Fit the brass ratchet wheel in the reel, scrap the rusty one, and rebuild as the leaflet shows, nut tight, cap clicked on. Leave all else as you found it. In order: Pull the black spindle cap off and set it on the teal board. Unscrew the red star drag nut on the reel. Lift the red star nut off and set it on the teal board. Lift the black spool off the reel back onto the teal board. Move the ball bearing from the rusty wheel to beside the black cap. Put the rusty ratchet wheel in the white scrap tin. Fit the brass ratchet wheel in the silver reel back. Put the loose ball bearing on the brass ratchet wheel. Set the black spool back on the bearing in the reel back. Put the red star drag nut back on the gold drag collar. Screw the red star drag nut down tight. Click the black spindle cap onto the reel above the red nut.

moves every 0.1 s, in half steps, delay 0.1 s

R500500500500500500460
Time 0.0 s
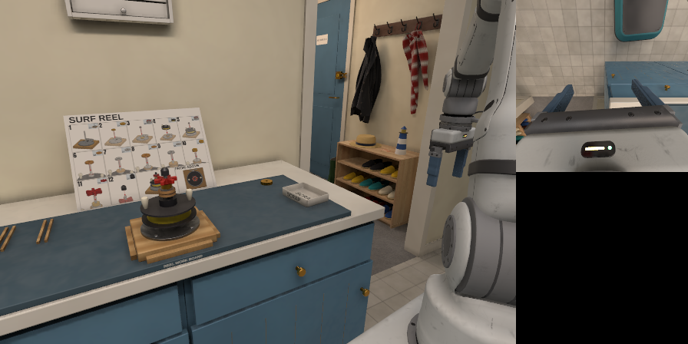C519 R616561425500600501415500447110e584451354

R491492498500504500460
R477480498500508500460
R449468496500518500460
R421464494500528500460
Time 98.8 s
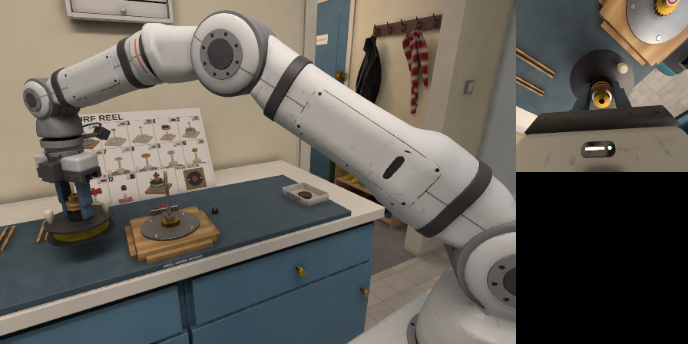C519 R406562387499600500595501468038e493491354

R542402521
R558414529
R573428535
R583442541
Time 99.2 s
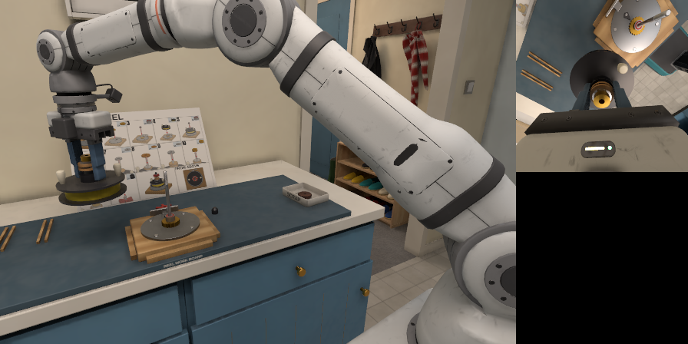C519 R416544392499600500595501468038e500482355

R588452543
R590464545
R592474544
R584490540
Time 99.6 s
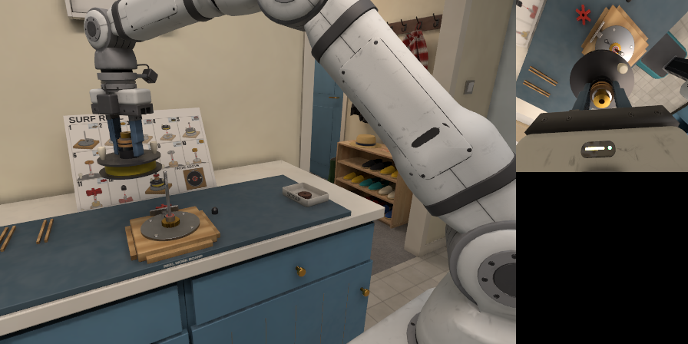C519 R436535402499600500595501468038e517468356

R570502532
R543514521499500498500
R522518512
R507514504
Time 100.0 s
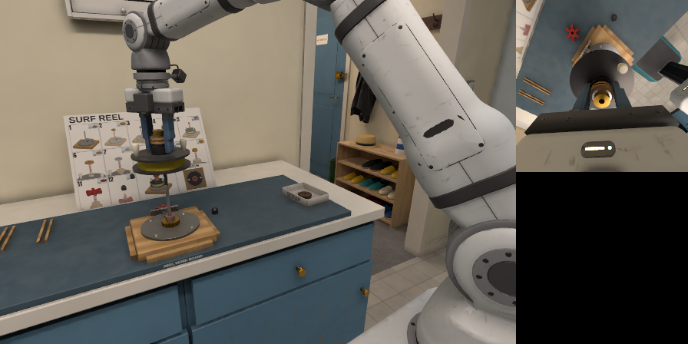C519 R446537407499600500595501468038e523464356

hold
hold
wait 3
R499498498
R499502498
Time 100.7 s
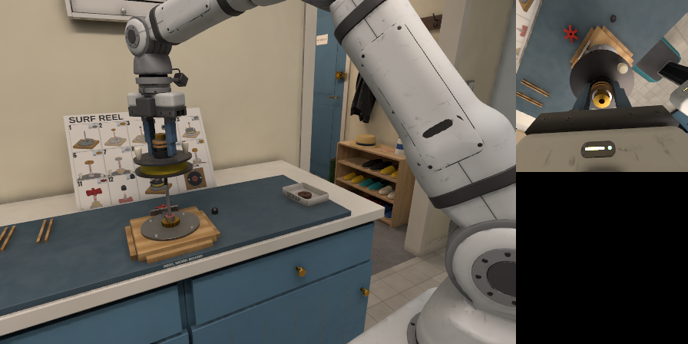C519 R446538407500600500595500468038e523464357

R500506500
R502508499
R502510499
R502510499
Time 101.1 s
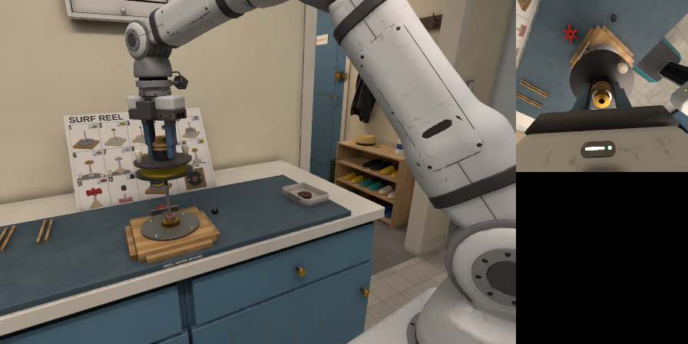C519 R446540407500600500595500468038e523465357

R502510499501500502500
R502508499
R502508499501500502500
R501508498501500502500
